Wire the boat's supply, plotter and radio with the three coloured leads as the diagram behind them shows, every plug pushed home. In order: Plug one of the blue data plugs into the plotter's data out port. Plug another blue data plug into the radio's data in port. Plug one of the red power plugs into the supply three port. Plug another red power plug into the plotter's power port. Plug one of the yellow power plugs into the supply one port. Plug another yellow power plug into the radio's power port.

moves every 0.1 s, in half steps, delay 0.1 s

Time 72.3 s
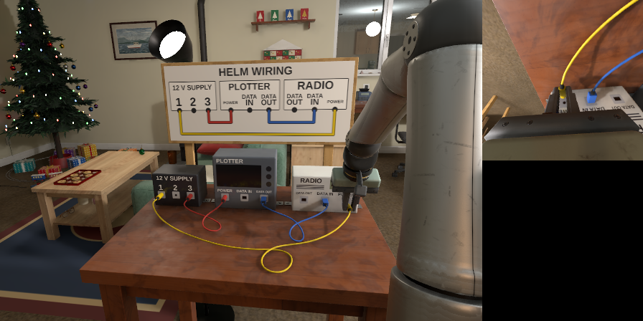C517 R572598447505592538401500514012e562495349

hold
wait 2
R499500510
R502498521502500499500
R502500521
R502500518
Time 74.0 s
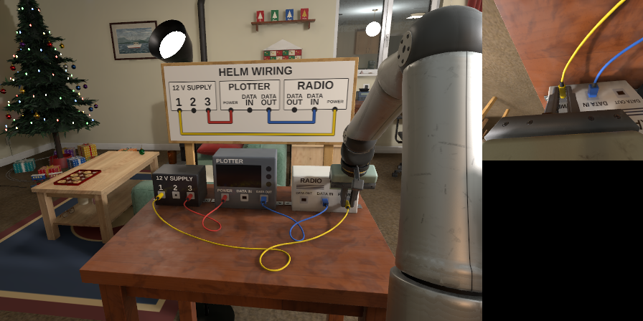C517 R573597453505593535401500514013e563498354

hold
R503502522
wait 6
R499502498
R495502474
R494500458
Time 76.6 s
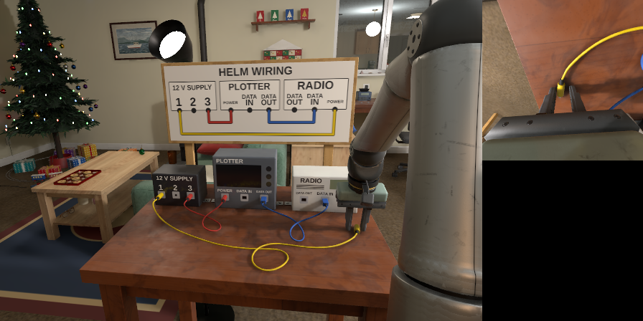C517 R572605433503598520401500515026e563495348

R499480498
R499462498503500501503
R500458493518500498500
R501464490531500496500
R498472489530498495500
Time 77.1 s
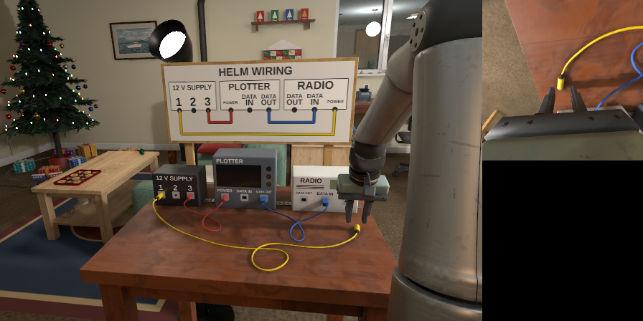C517 R572599432504597525401500515029e561493342

R498482494522498497500
R499488496513500498500
R501494497506500498503
hold
hold
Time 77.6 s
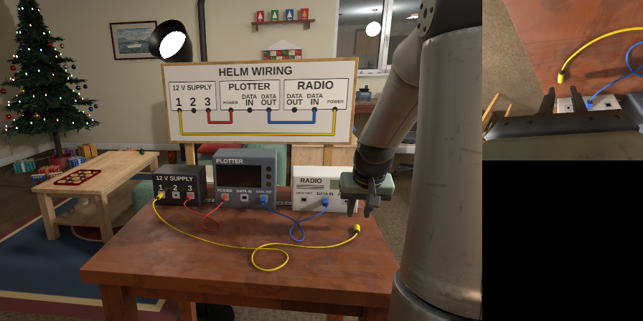C517 R572594430506590543401500514032e556490331

hold
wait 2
R501512502501510502495
R504524502501522502500
R504532502500528500500
R503534501500528500500
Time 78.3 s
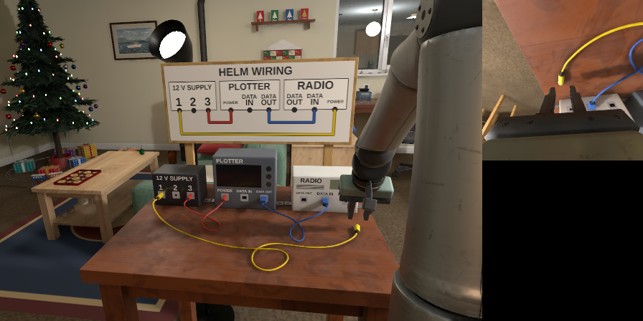C517 R572595431508590543402499520027e557490333

R501536502500518500500
R501532502
R501522502
R501510502
hold
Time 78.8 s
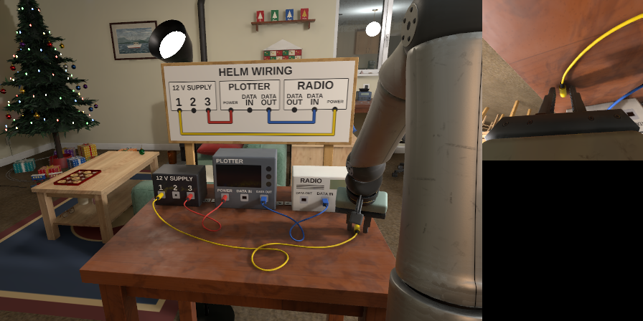C517 R573605431515590541406499535027e557492340

R500502500
R500500500500500500473
hold
hold
hold
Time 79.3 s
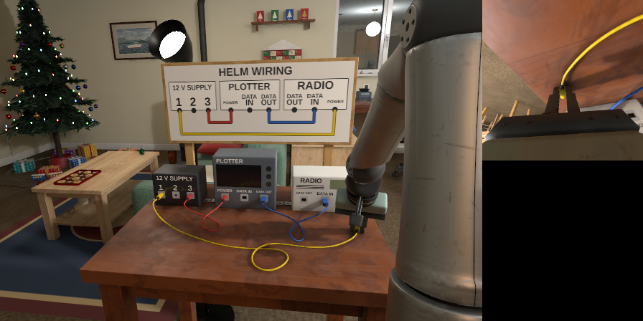C517 R573605431515590541406499535013e557492340

R500496500
R499480506
R498460511500496500500
R496452524500488500500
R494454535500482500500
R494474542497476499500
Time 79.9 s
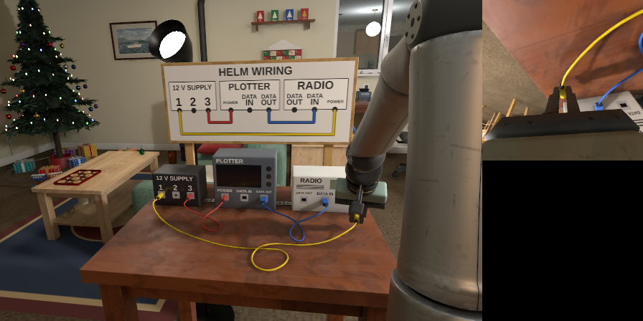C517 R573598434513590542405499531013e557491338

R496494545498474501500
R499510546500482500500
R502514539
R500512526500498500500
R503506512e512506511
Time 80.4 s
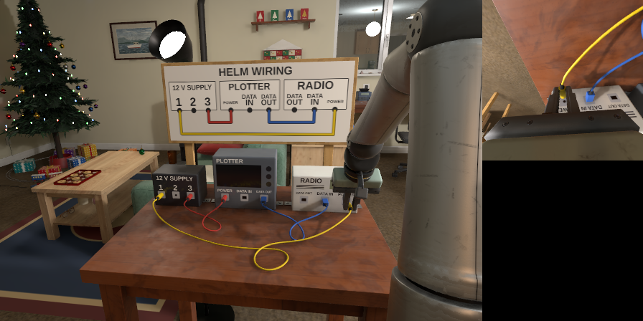C517 R572596446506591542401500515013e561494346

hold
hold
hold
hold
hold
R500502507
